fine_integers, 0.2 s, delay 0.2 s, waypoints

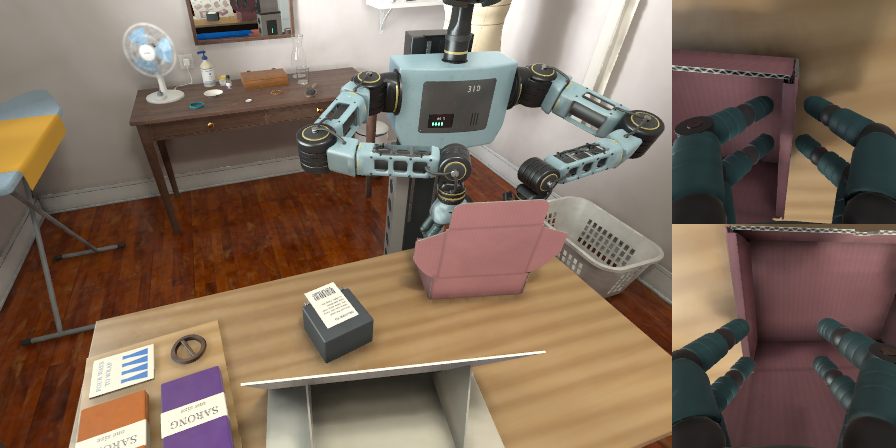R 417 -89 904, 0 7 -100, 0 100 7, 53, tips 19 -35 131, 19 35 131, -19 34 132, -19 -35 131. L 379 98 840, 0 -9 -100, -2 100 -9, 23, tips 19 23 130, 19 -16 128, -19 -16 128, -19 18 128. Base. Camera 1134 -414 1520, -80 6 -60, 9 100 -2
41670,-8904,90409,-11,31360,1100,5337,1888,-3501,13107,1857,3456,13148,-1857,3422,13157,-1857,-3460,13130,37924,9822,83952,-343,31371,-1366,2297,1854,2314,12955,1857,-1603,12810,-1857,-1644,12834,-1857,1808,12839,0,0,0

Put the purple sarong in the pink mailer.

41568,-21070,90564,-10,31429,328,9906,1888,-5733,13118,1857,5776,13155,-1857,5854,13169,-1857,-5779,13140,37927,11607,90066,-235,31428,-951,2773,1854,2257,13090,1857,-1999,13045,-1857,-2040,13049,-1857,2118,13018,24,45,-2
